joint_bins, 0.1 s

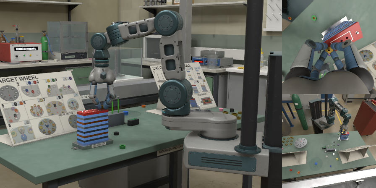R joints -13 15 -1 112 0 68 16, 535 26 1021, 0 0 -100, 95 -32 0, 18, tips 0 -19 156, 19 0 156, 0 18 157, -18 0 157. Torso joints 581. Base. Camera -112 1550 1342, 30 -94 -16, -95 -30 1

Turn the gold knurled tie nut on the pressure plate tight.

122 137 129 126 128 128 168 5 128 128 128 128 128 128 128 128 128 128 128 128 128 128 128 128
